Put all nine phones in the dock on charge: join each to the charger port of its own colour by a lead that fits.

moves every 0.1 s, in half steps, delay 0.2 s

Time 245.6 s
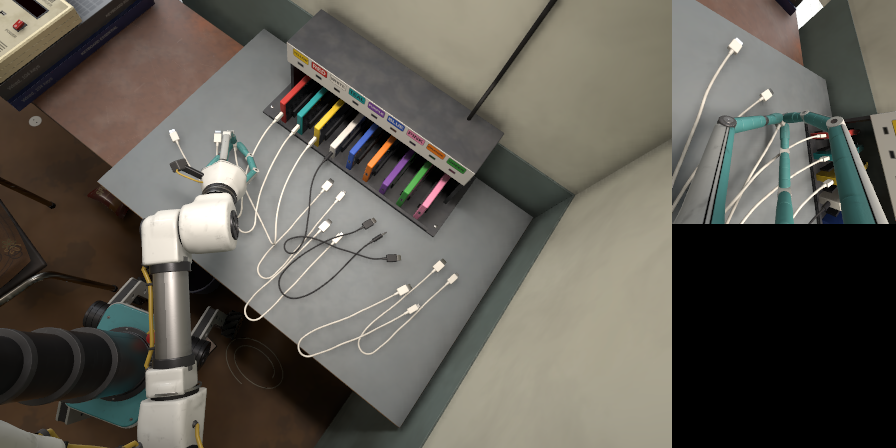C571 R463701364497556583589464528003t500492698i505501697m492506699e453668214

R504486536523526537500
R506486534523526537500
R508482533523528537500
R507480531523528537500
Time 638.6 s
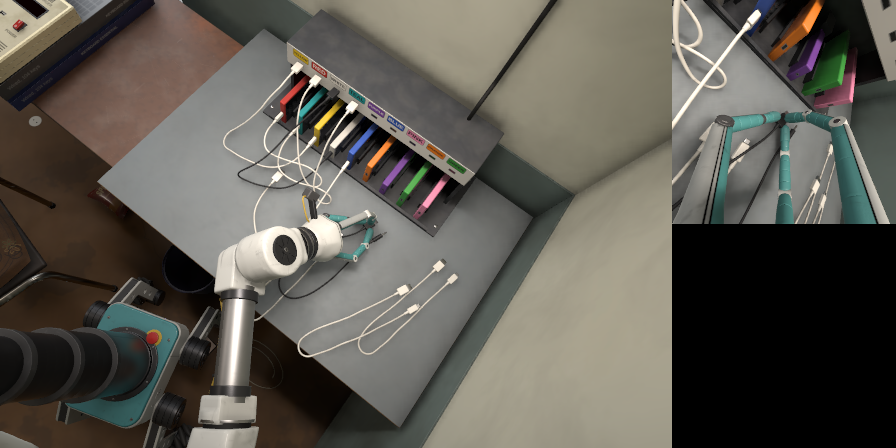C571 R534707320564566539573463443011t500487699i507504697m488509699e470657203

R512486434499516498500
R511496432499516498500
R509506433499516498500
R509516437500516500500e476496469
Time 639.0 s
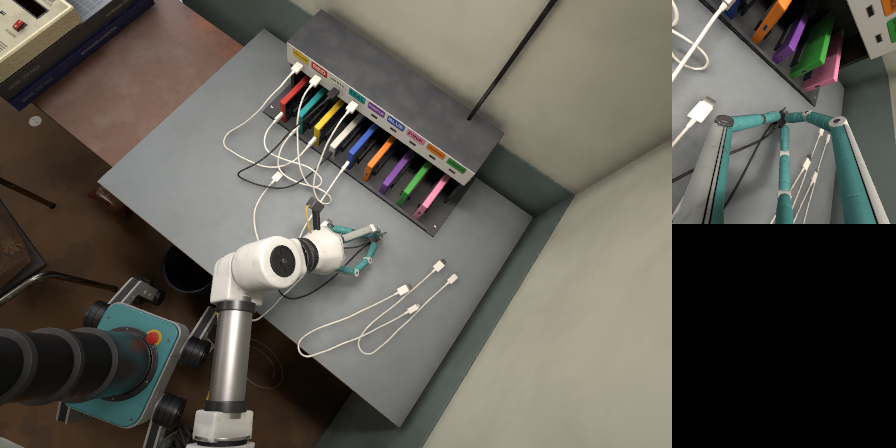C571 R536703309567566533568463437011t500487699i507504697m487509699e467655196

R506524450500514500500
R504526465500512500500
R502522479
R501516489500506500500t500503499m503496498
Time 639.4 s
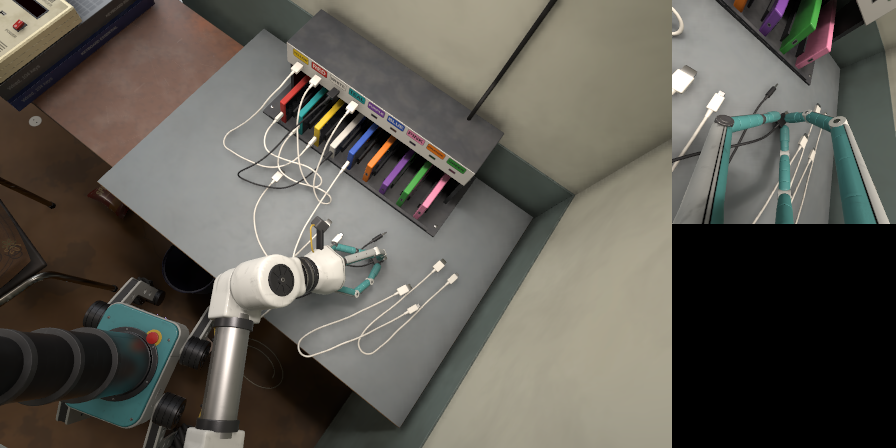C571 R538706300570566528562463431011t500487699i507504697m487509699e463655192

R499508496t500501500m501498500
Rt500499500i501500500m499500500
Rt500498500i501501500m499501500
Rt500497500i502501500m498501500
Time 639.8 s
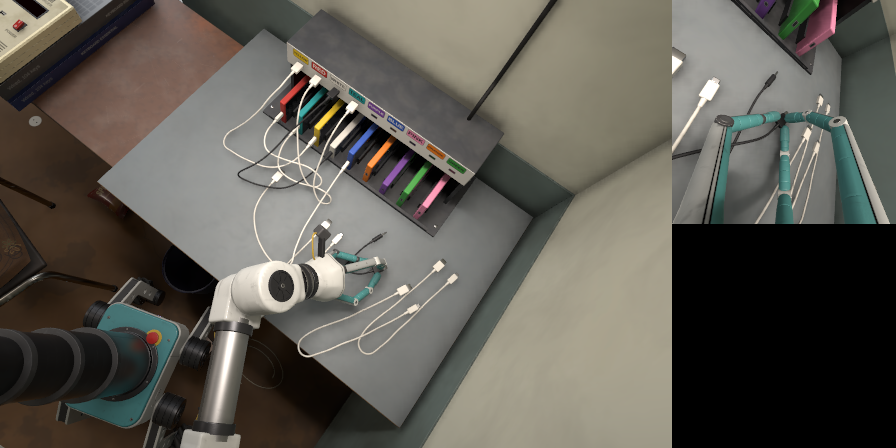C571 R538708298571566526560463429012t500487699i507504697m487509700e461656193

Rt500497500i503502500m498501500
Rt500495500i503502500m497501500
Rt500495501m496501500
Rt500494501m496501500
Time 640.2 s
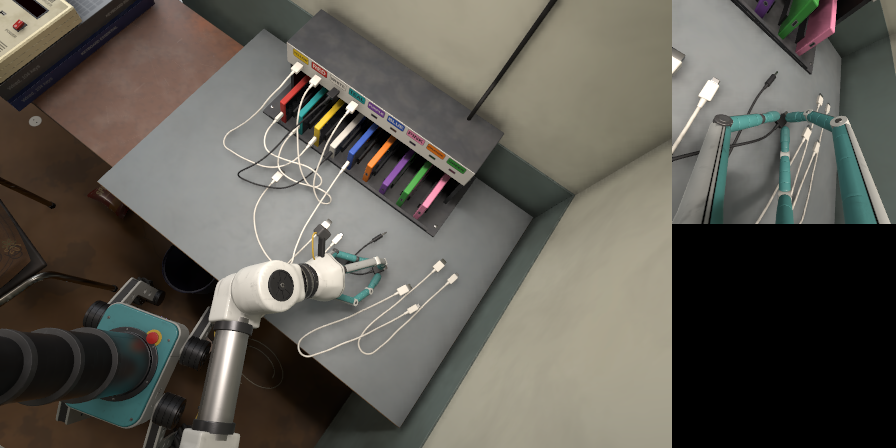C571 R538708298571566525560463429016t500486699i509506697m486510699e461656193

hold
Rt500494501m496501501
hold
hold
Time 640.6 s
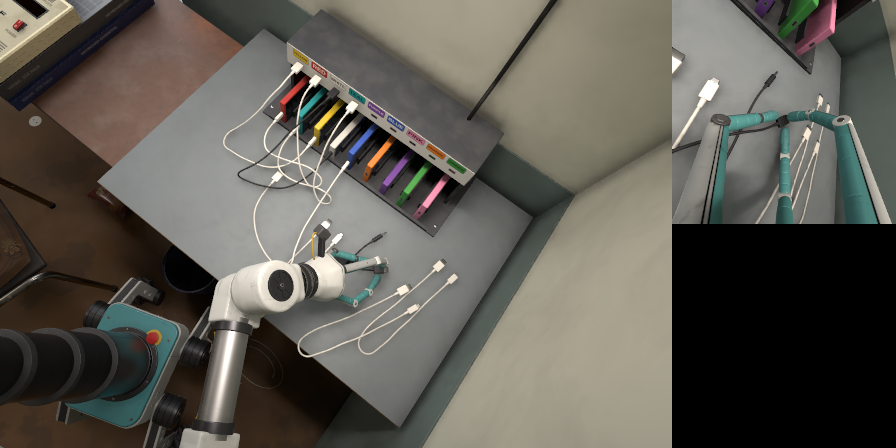C571 R538708298571566525560463429019t500484699i511506697m484511699e461656193

R498498501t500495502
R498494501t500495502m497500501
R498484501m497500501
R496476501t500500501i503502502m500498500
R487464504503494503500t500503499i502501501m503498499e516480483
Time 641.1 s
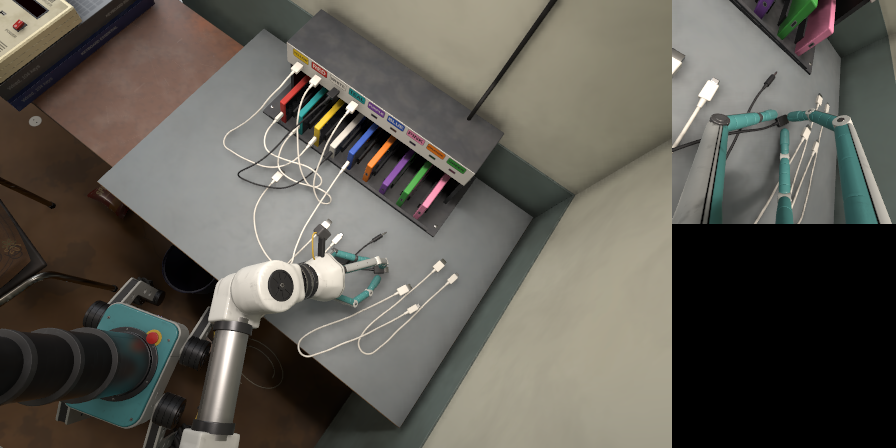C571 R538707297571566525560463429023t500480700i511506697m481511700e462655193

R475454507506486507500t500507498i498498500m507496498
R457450510509478510500t500502499i501501501m502499500
R443452513512474513500t500501500i500500501m501499500
R427460515513470515500t500499501i503502501m500500501e508454443
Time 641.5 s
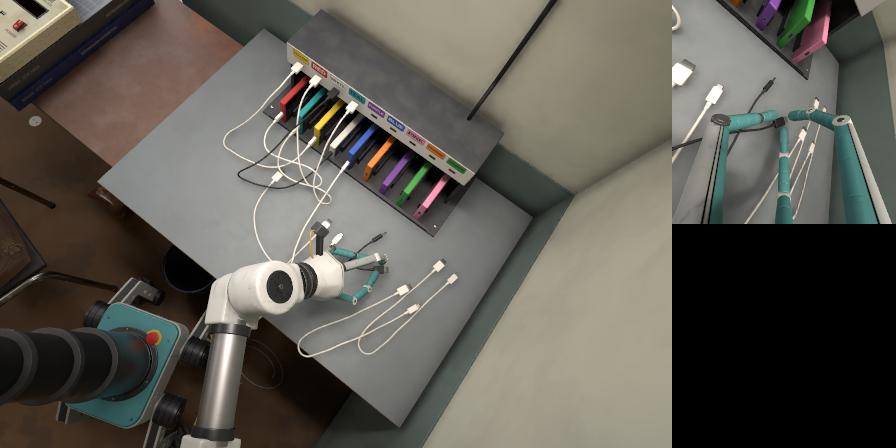C571 R536703298568567529564465431017t500484699i511506698m486508699e463653191

R417474516515470514500e503454445
R413488515515470514500
R412498513512472513500
R420504513512474511500
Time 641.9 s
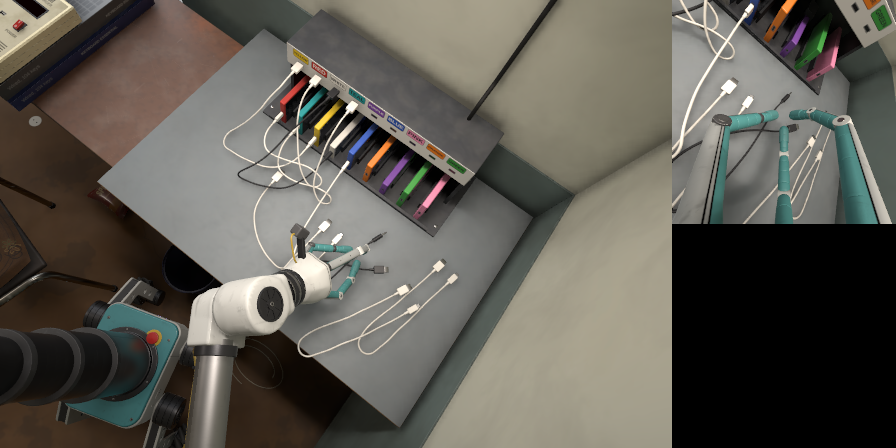C571 R523697302556569546578477441020t500483700i514508699m486508700e464645181

R430508510509480510500
R452506508506486507500e496484480
hold
hold
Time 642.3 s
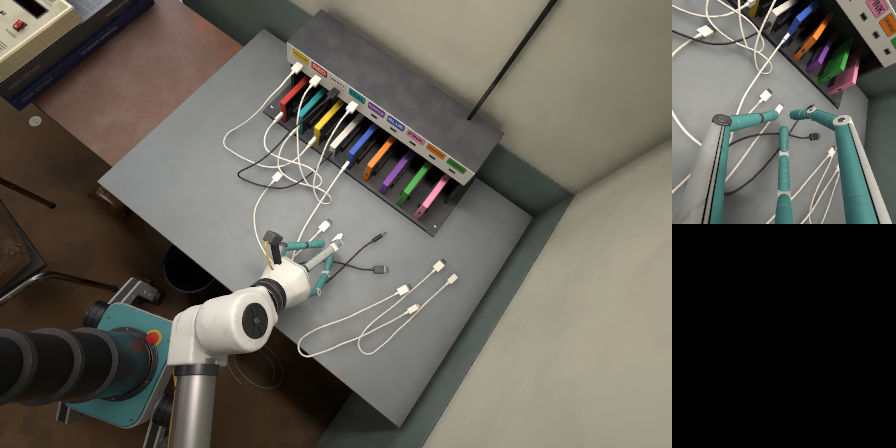C571 R511698305546569556585484450020t500483700i514508699m486508700e461643176

hold
hold
hold
hold
hold
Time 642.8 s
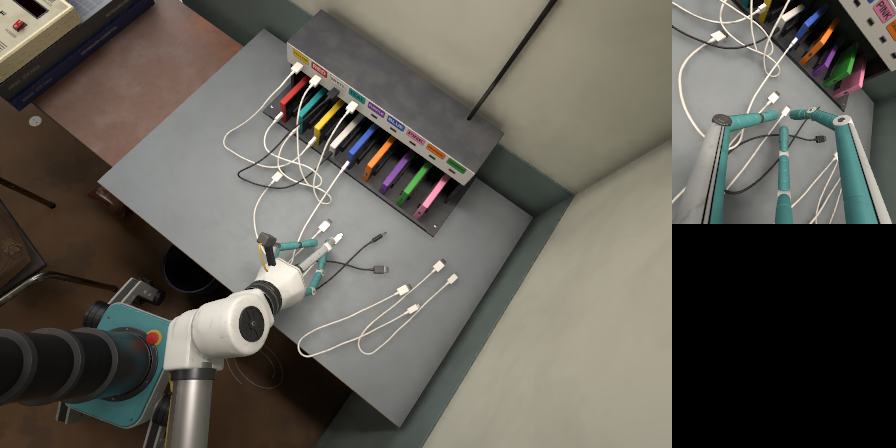C571 R510699305544569557586485451020t500483700i514508699m486508700e461642175

hold
R499500502
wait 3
R508500506500496500500t500504500i498499500m503499500
R519504513500492500500t500506500i496497500m504498500
R531510522500488500500m504498500
R540516528500484500500t500503499i497498499m503498499
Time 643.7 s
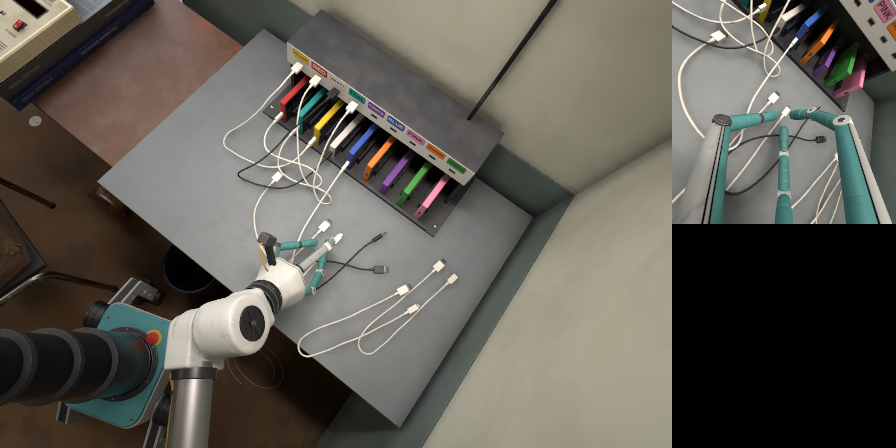C571 R510699306544569557586485452019t500484700i514508699m486508700e462642176

R540526528500482500500t500501500i498499500m501499500
R536534523500482500500
R525536515500484500500t500499500e541480511
R513530509502488499500e527484507
